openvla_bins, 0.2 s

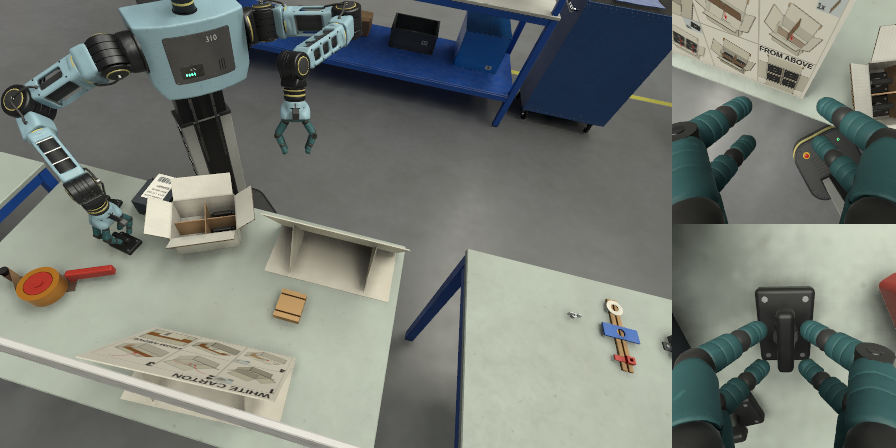R -699 31 1101, -8 57 81, -40 73 -55, 25, tips 19 -21 131, 19 21 131, -19 20 131, -19 -21 131. L -116 -224 1003, -2 87 50, -99 4 -12, 49, tips 19 33 131, 19 -33 131, -19 -33 131, -19 33 131. Base. Camera 1835, 8 -57 -81

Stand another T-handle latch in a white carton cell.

128 129 130 128 128 128 38 128 130 128 128 126 128 128 126 128 128 130 128 128 128 128 128 128 128 114 128 128 128 128 128 128 128 128 128 128 128 128 128 128 128
